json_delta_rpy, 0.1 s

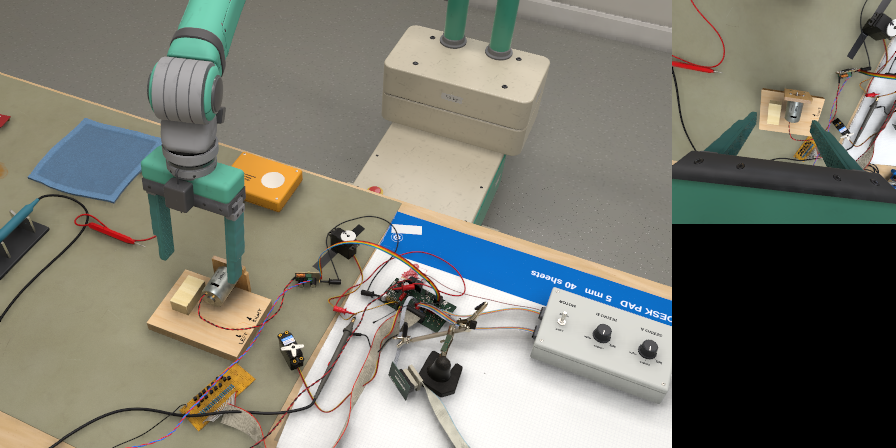R 895 -47 102, 15 1 -99, -3 100 0, 100. Camera 1425 415 912, -61 -29 -74, -42 91 0

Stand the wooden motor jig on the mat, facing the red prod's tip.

{"arm": {"position": {"x": 0.0, "y": 0.5, "z": -0.6}}}
